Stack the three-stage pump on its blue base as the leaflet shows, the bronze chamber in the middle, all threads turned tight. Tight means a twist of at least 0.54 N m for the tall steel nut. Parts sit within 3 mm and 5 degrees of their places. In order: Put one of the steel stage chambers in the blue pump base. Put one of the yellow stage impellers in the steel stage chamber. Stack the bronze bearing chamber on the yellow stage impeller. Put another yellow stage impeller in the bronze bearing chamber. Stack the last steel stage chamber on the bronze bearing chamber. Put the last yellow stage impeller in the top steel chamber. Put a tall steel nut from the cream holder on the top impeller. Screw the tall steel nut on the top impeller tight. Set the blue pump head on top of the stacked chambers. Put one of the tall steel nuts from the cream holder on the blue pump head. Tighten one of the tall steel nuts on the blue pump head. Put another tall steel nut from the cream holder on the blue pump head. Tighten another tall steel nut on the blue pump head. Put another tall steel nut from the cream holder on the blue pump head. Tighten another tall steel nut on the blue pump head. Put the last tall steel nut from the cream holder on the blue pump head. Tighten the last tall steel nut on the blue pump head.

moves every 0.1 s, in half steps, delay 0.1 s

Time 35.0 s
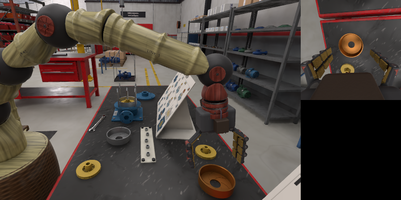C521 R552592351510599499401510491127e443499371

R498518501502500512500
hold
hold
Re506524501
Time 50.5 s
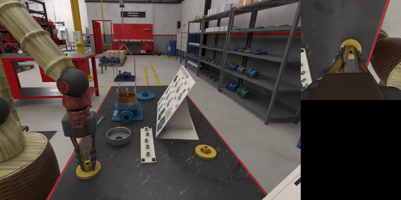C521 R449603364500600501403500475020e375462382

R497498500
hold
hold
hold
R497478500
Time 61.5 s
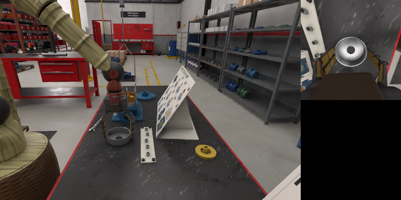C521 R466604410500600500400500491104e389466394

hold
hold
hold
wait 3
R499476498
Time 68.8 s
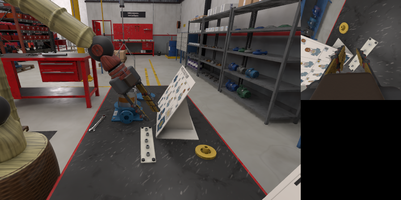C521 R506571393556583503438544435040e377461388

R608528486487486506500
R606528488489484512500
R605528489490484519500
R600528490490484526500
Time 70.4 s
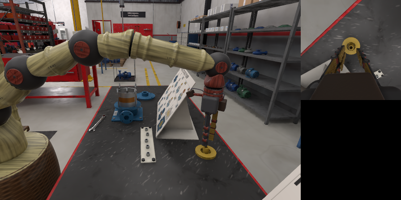C521 R556594389500600500450500414040e451510388

Re514540501
Re513536500
R497496500500500500500
hold
R497500500
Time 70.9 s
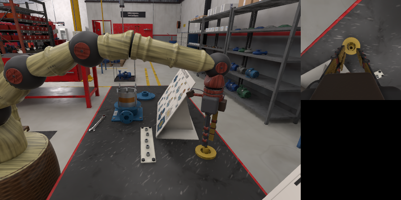C521 R556594389500600500450500414040e451511388

R497512497
R499522496
R499528496
R499526498500500500476
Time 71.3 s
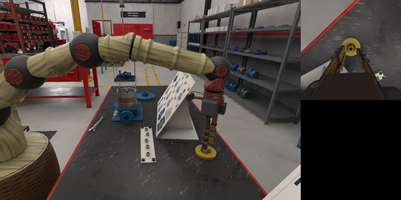C521 R557598388500600500450500414040e452512387

R497522500
R497516500
Re506534501
R497500500
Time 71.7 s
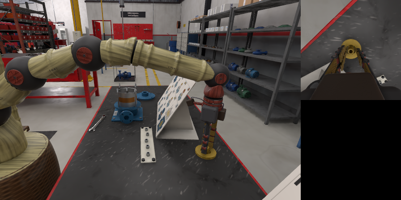C521 R557603388500600500450500414031e453515387

hold
hold
hold
hold
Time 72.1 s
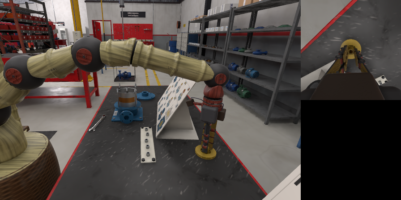C521 R557603388500600500450500414020e453515387

R497498500500500500495
hold
R497482500
R496462498
R486430499
R472408500
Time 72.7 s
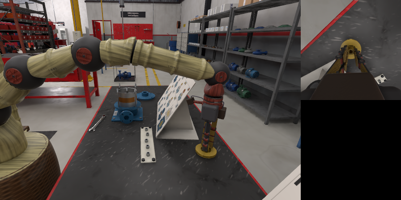C521 R557600388500600500450500414020e452514387

R446406503500502500500
R419424505500504500500
R399446506500506500500
R390458505
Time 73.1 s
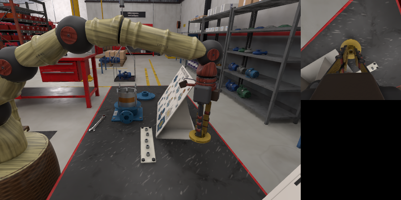C521 R546583388501600500449501414020e441498387

R387468505500504503500
R389470503501506504500
R387470505501506504500
R387470505500504503500
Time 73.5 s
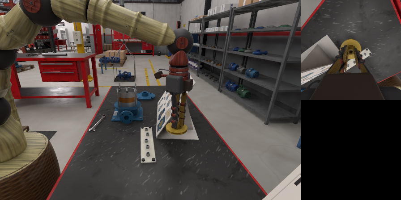C521 R523576389501600500445501416020e420479388

R386470506500504503500
R387470505500506503500
R390468510501506502500
R392466519501504502500
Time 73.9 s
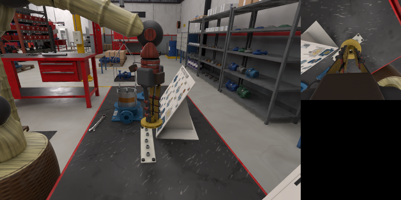C521 R497569390501600500442501419020e393466388

R398464537500504503500
R405462555501506504500
R426464574501508504500
R448464592501506502500
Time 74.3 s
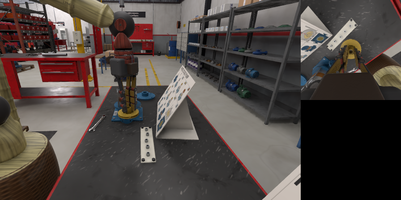C521 R478563397501600500440501420020e378461389

R471466604501506502500
R486468610
R495474613503504503500
R496478615504506502500
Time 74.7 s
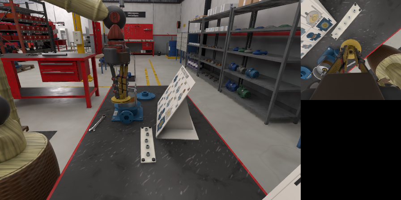C521 R470557418501600499436500423020e372460392

R496482615503506500500
R496484615503504500500
R496492615503504500500
R497496616503506500500
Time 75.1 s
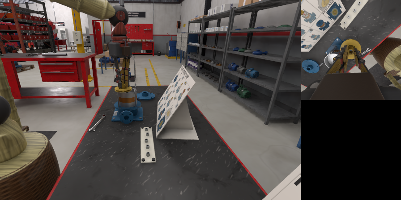C521 R469553442500600499433499425020e377461398

R496502612503506500500
R498506605
R498516577503502500500
R497526541
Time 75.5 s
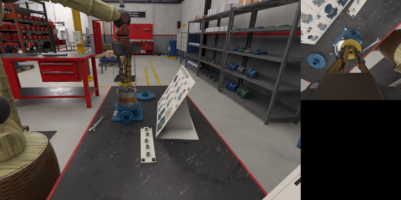C521 R468554465500600499431499428020e384463407

R499522514
hold
R499498498
R499498498
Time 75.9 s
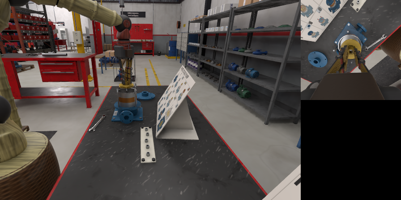C521 R468559471499600500431500428020e386465410

hold
hold
R499498498
R502504499
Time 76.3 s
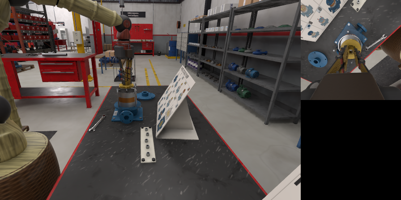C521 R468559471499600500431500428020e386465410

R504512502
R503518500
R499520498
R497520497
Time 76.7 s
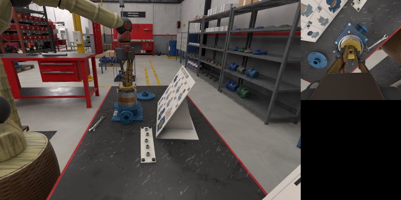C521 R469562472499600500431500428020e387466411

R497520497
R499520498
R499520498
R499518498
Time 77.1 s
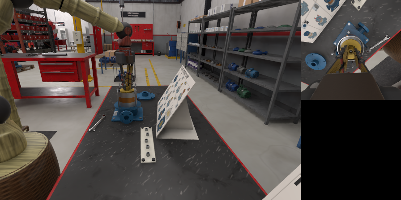C521 R469567471499600500431500428020e388466412

R499516498
R499514498
R500510497
hold
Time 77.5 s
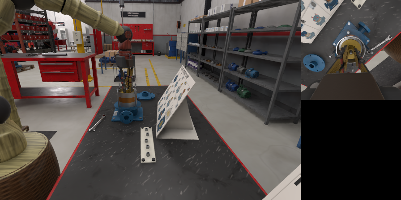C521 R469571471499600500431499428020e389467412

hold
R499496498
hold
hold
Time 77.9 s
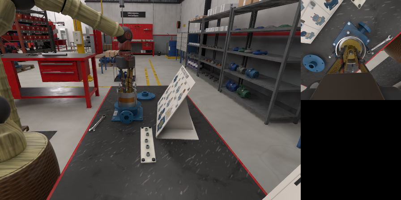C521 R469571471499600500431499428020e389467412

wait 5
R497496497500500500512
R499498498
R499498498502500499500
hold
hold
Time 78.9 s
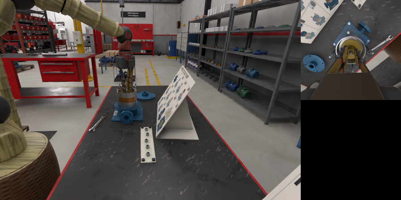C521 R469572471500600500431500428024e389467412

hold
hold
hold
R497478497
R499456496500498497493
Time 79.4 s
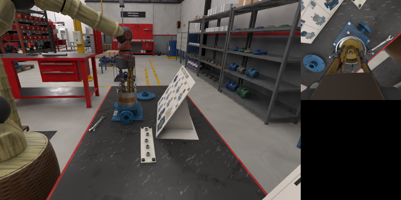C521 R469572471500600500431500428032e389467412

R507432486502496493500
R514424470505490491500
R531438443511478478500
R546468421514466463500
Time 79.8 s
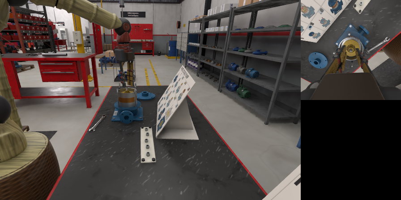C521 R470560469504600502433504426032e384464408

R553498410512458451500
R554514412505456449500
R551536417496460457500
R547554422487464469500
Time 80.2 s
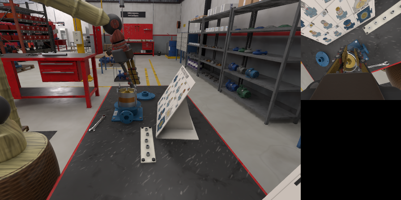C521 R483559450533593517466529411025e370461394

R544570428480466491500
R539576431474468509500
R535582435472468520500
R529584440473470527500
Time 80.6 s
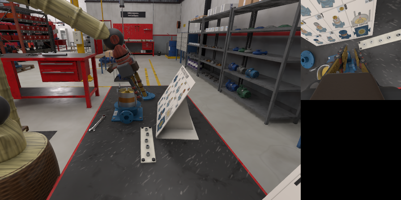C521 R491572437534593514488519403025e378463395

R522584451478472533500
R516578463484476534500
R509562477489486527500
R503542487492496519500
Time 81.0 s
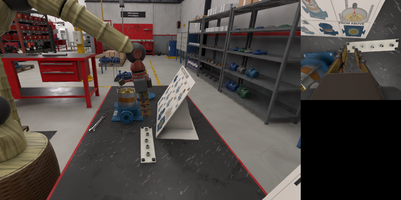C521 R497589427510599504507503400025e400471400

R496518495495500509500
hold
R499496498500500500500
hold
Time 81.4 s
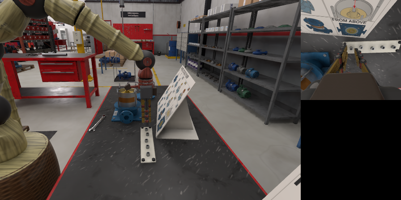C521 R497595426501600500509500400025e407475401

R500498497
R499498498
R496508498
R496518498500502500500
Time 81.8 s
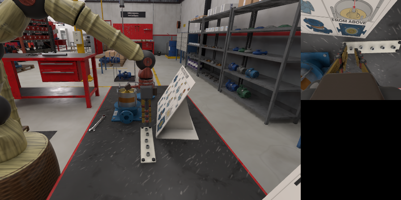C521 R497596426501600500509500400025e408475401

R496524498
R497524497500500500484
R497522497
R497518497
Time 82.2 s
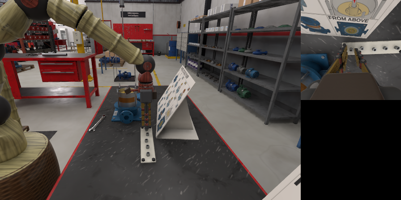C521 R497601426500600500508500400025e409477402

R499510498
hold
hold
hold
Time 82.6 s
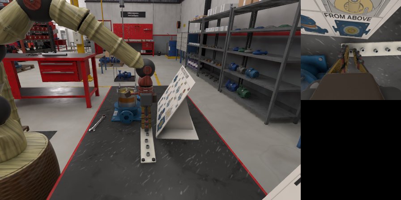C521 R497604426500600500508500400013e411478402

hold
R499496498502500499496
hold
R497496497
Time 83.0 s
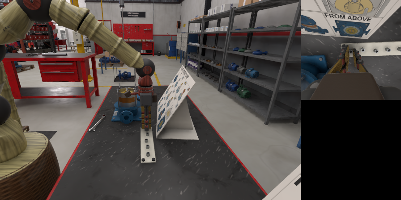C521 R497604426501600500508500400012e410478402

hold
R499494498
R497476500
R496454501
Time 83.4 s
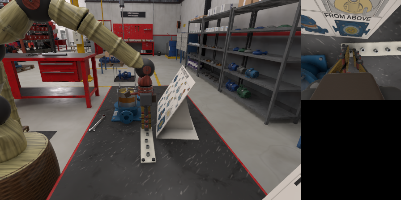C521 R497603426501600501508500400011e410477402

R492426506500494500500
R488410510498482501500
R487412516498448501500
R484424521498416501500
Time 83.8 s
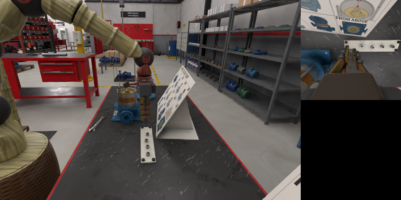C521 R496590427501600500514500401011e404473401

R482432525498400501500
R479432528499398498500
R476432530499398498500
R474432534498396501500
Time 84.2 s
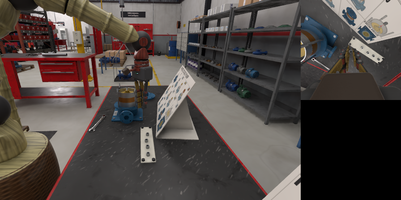C521 R492576433501600500572499431011e398469401

R472440536498396501500
R473446540498398501500
R470452543497398500500
R469460544498398501500
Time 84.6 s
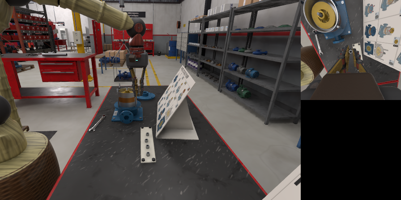C521 R487563441501600500600499499011e392465402

R467470545500398500500
R466476546500398500500
R464484550500396500500
R464488553500396500500
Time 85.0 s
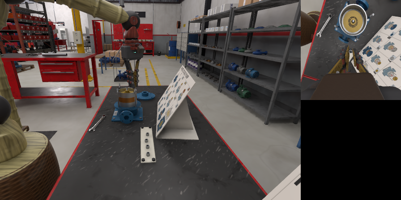C521 R480557451501600500574499567011e388464404

R462496557500398500500
R460498559500400500500
R460502556500402500500
R467506548500412500500
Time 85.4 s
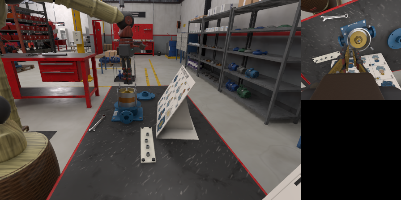C521 R472556463501600500508500600011e385463407

R477516532500442500500
R487522516500472500500
R493514504
hold
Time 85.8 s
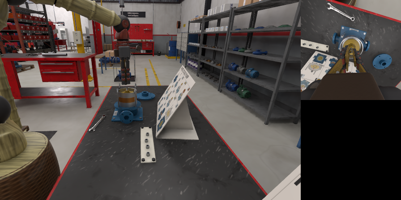C521 R467560471501600500463501593011e385464410

hold
hold
R499498498
R503500500
